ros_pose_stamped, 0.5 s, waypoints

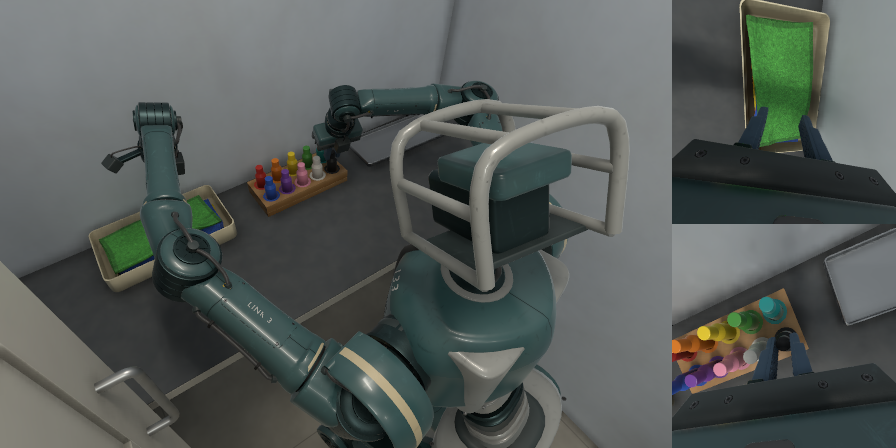R 538 -220 90, 35 -15 -92, -40 -92 0, 18. L 647 189 155, 23 14 -96, 91 -39 16, 44. Base. Camera -73 391 781, 47 -47 -75, -72 -69 -2
right_pose: {position: {x: 0.5381, y: -0.2199, z: 0.0901}, orientation: {x: 0.960, y: -0.200, z: 0.190, w: 0.039}}
right_gripper: {position: 0.0178}
left_pose: {position: {x: 0.6470, y: 0.1892, z: 0.1548}, orientation: {x: 0.821, y: 0.553, z: 0.138, w: 0.006}}
left_gripper: {position: 0.0442}
base: {forward: 0.0000, left: 0.0000, turn_left: 0.000}

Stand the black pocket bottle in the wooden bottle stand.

right_pose: {position: {x: 0.5381, y: -0.2200, z: 0.0902}, orientation: {x: 0.961, y: -0.200, z: 0.188, w: 0.038}}
right_gripper: {position: 0.0328}
left_pose: {position: {x: 0.6473, y: 0.1891, z: 0.1545}, orientation: {x: 0.821, y: 0.553, z: 0.138, w: 0.005}}
